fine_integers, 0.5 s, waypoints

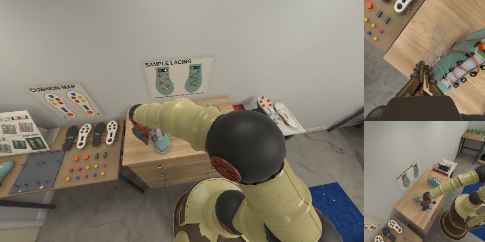R 427 332 1041, 13 12 -98, 66 -75 -1, 2. Camera 43 190 1732, 57 -10 -82, -16 -99 1
42683,33198,104118,-28641,-10894,-2470,186

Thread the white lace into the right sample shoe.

43853,31958,107667,-23737,-19601,-4913,2
